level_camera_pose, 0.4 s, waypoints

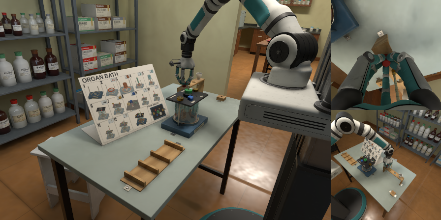R 132 405 1252, 0 100 0, 41 0 91, 17, tips 0 -16 146, 16 -5 147, 10 14 147, -10 14 147, -15 -5 147. Base. Camera 552, 2 43 90, 100 -5 0
R533601563500600500541500591017t500500500i500500500m500500500r500500500l500500500 B500500500

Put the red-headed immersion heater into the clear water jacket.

R533591563500600500541500591001t500512493i481506488m489485488r511484488l518506487
